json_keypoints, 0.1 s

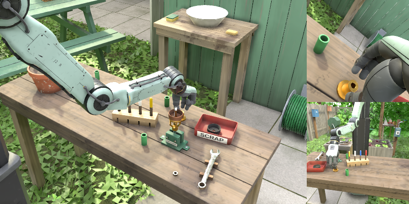R 709 -196 53, 0 0 -100, 100 -9 0, 39, tips 20 27 148, 31 86 150, 8 85 150, -14 49 80. Camera -403 -672 911, 72 40 -56, 48 -88 -1
{"arm": {"points": [708.7, -196.2, 173.0, 679.5, -193.6, 52.9, 738.4, -198.9, 53.0], "thumb": [19.8, 27.1, 148.3], "index": [30.9, 85.7, 149.8], "middle": [8.2, 85.0, 149.5], "ring": [-13.5, 48.6, 80.0]}}

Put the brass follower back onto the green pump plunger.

{"arm": {"points": [707.4, -196.4, 158.8, 682.7, -193.9, 38.7, 733.5, -198.5, 39.0], "thumb": [19.8, 31.1, 148.3], "index": [30.9, 80.9, 149.8], "middle": [8.2, 81.2, 149.6], "ring": [-13.5, 48.7, 80.0]}}
